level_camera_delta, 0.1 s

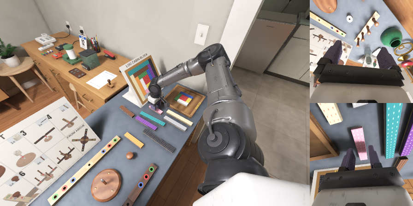R 5 665 591, 0 100 0, -63 0 -77, 37. L -321 376 -59, 0 100 0, -19 0 -98, 94. Base. Head -79 47. Camera 710, 0 73 68, 100 0 0

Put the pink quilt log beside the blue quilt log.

R501508500 L500500500 B500500500
